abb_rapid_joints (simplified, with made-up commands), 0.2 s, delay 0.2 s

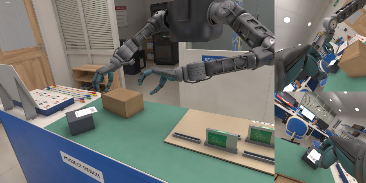R joints 57 15 -64 77 5 -65 63, 715 -34 165, 36 -2 -93, 93 -3 36, 29, tips 15 26 124, 24 69 125, 6 70 125, -10 41 66. L joints 28 55 -44 102 133 -13 -86, 598 167 182, 57 -45 -69, -37 60 -71, 51, tips 15 -14 125, 21 -79 126, 4 -80 126, -13 -80 121. Torso joints 381. Base. Camera 1102 745 465, -57 -74 -36, -76 64 -10
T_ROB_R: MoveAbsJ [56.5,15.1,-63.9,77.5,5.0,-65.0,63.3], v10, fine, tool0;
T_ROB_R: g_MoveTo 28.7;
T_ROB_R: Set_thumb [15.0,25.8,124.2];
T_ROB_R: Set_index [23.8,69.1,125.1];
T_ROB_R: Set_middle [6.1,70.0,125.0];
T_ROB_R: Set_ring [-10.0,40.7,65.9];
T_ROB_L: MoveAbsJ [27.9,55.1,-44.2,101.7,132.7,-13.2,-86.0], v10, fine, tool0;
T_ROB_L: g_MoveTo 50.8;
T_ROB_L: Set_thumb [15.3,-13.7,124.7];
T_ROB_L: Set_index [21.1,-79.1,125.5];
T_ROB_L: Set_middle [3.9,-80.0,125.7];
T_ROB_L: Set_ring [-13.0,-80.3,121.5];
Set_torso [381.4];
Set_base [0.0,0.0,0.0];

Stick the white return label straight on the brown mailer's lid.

T_ROB_R: MoveAbsJ [54.9,13.6,-65.5,75.9,-6.0,-65.2,71.3], v40, fine, tool0;
T_ROB_R: g_MoveTo 29.3;
T_ROB_R: Set_thumb [14.9,24.4,124.5];
T_ROB_R: Set_index [23.8,68.9,125.4];
T_ROB_R: Set_middle [6.1,69.4,125.3];
T_ROB_R: Set_ring [-10.0,39.8,66.2];
T_ROB_L: MoveAbsJ [44.6,56.2,-55.3,91.7,129.6,-32.6,-77.8], v400, fine, tool0;
T_ROB_L: g_MoveTo 51.3;
T_ROB_L: Set_thumb [15.3,-13.8,124.7];
T_ROB_L: Set_index [21.1,-79.2,125.5];
T_ROB_L: Set_middle [3.9,-79.9,125.7];
T_ROB_L: Set_ring [-13.1,-80.1,121.4];
Set_base [0.0,-0.1,0.0];
